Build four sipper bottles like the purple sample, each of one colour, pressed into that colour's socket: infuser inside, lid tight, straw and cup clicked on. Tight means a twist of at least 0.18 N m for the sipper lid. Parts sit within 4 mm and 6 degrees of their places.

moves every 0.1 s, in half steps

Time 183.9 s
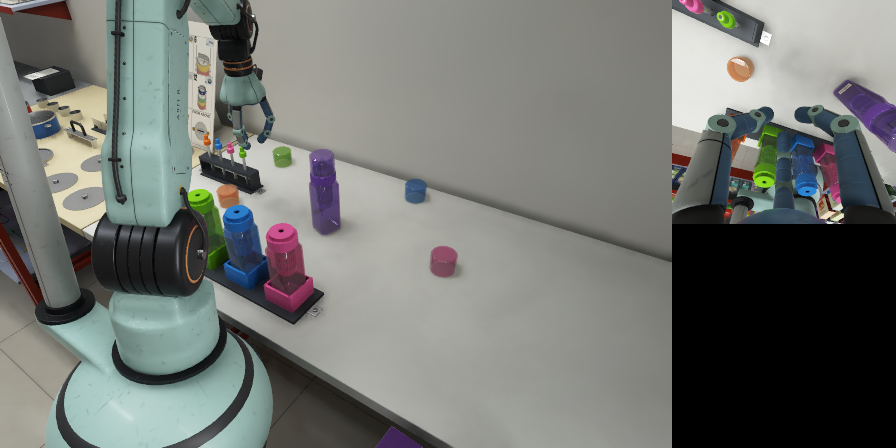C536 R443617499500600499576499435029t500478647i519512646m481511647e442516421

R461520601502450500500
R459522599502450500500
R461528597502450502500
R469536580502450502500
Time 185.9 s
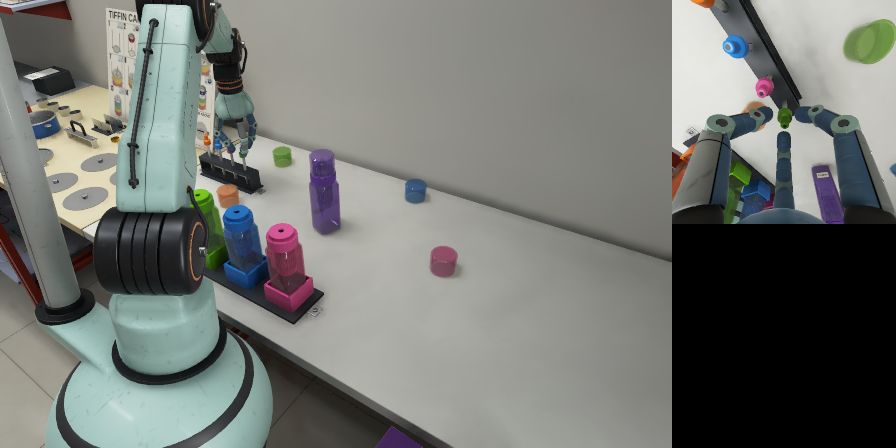C536 R430637527500600500600500490029t500477647i520512647m481511647e437537448

hold
Rt500506500i496497500m505497500
Rt500506500i495497500m505497500
Rt500506500m505497500
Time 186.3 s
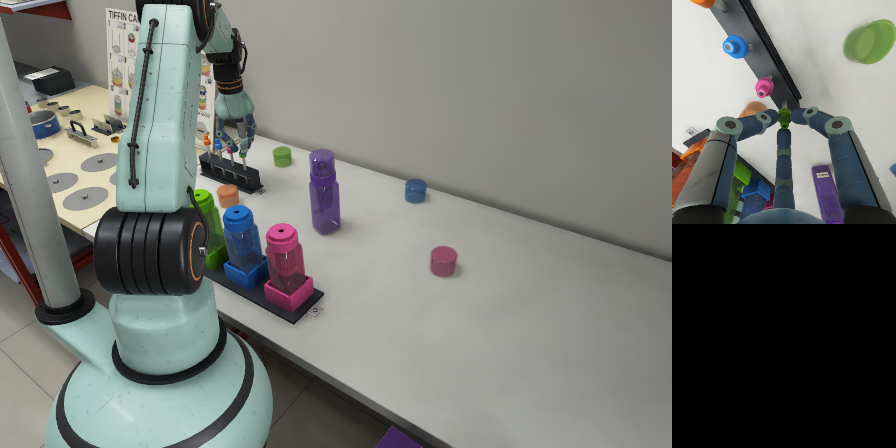C536 R430637527500600500600500490016t500485647i514508647m486508647e437537448

Rt500506500i495498500m505497500
Rt500506500i495497500m505497500
Rt500506500i495497500m505497500
Rt500503498i497498498m503498498
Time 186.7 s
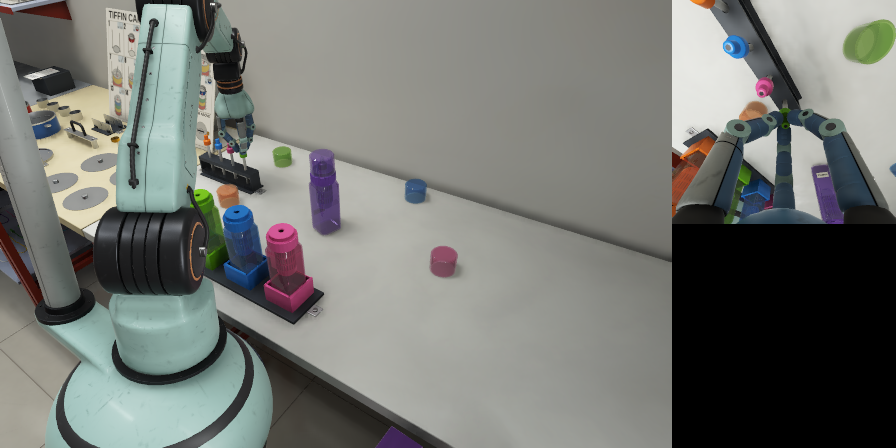C536 R430637528500600500600500490007t500491648i511506648m490506648e437537448

Rt500507496i491495494m510494494
Rt500511492i485491489m515491489
Rt500513493i483491489m517490489
R500496500t500512493i484491490m516491489
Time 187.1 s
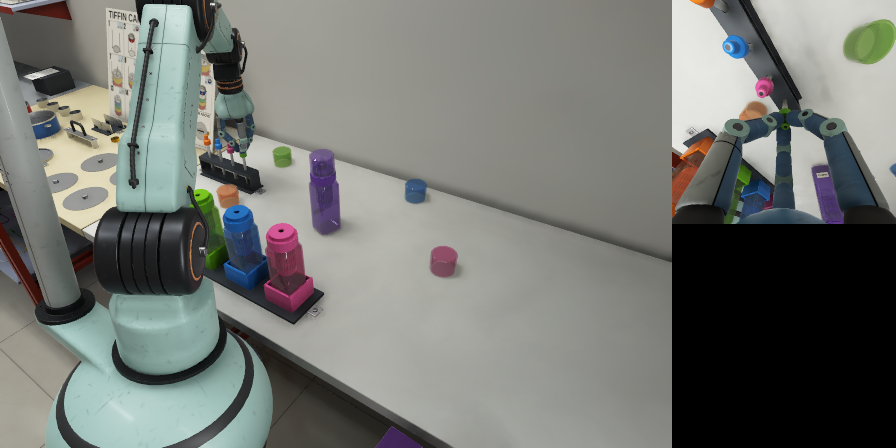C536 R430637527500600500600500490005t500491646i510506646m491505646e437537448

R500470500
R500440500
R500416500i484492490
R500406496
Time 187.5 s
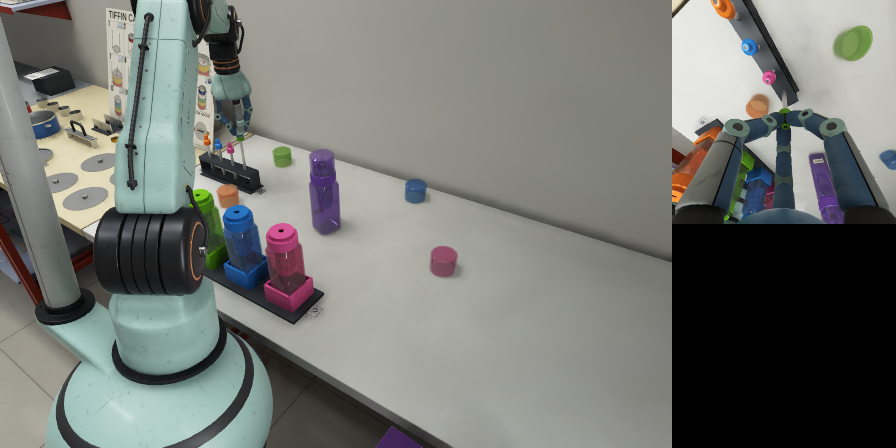C536 R430623527500600500599500490005t500491646i510505646m491505646e437534445

R498408478
R493416455
R490432431
R491446417
